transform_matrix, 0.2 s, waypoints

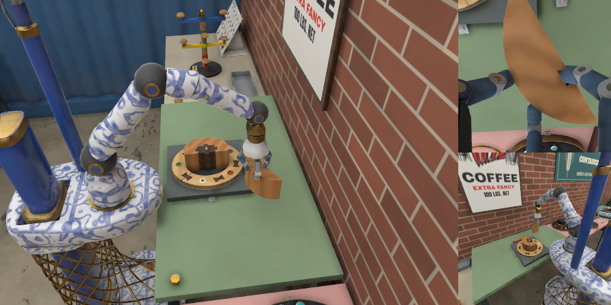R 571 1 195, 2 0 -100, 84 -54 2, 50, tips 0 -32 145, 34 18 146, -25 14 145. Base. Camera 380 -859 1068, 8 74 -67, 99 -13 -2
matrix: 0.541 0.841 0.024 0.571 0.841 -0.541 0.003 0.001 0.015 0.019 -1.000 0.195; gripper: 0.050; thumb: 0.000 -0.032 0.145; index: 0.034 0.018 0.146; middle: -0.025 0.014 0.145
base: 0.000 0.000 0.000

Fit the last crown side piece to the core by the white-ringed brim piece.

matrix: 0.175 0.985 0.016 0.505 0.984 -0.175 0.022 0.066 0.024 0.012 -1.000 0.227; gripper: 0.035; thumb: 0.000 -0.021 0.141; index: 0.014 0.005 0.139; middle: -0.013 0.016 0.142
base: 0.000 -0.001 0.000
